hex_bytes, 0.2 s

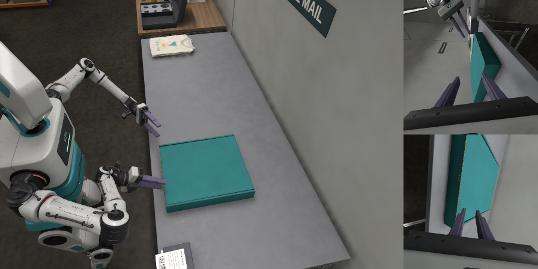R -178 1055 638, 81 55 19, 54 -83 12, 30. L -232 1060 978, 68 10 -73, -19 98 -4, 67. Base. Camera 1181, 1 75 67, 100 -1 0

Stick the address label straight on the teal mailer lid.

6267ED7E67378047F1C4A8008008008008008007A9800800800
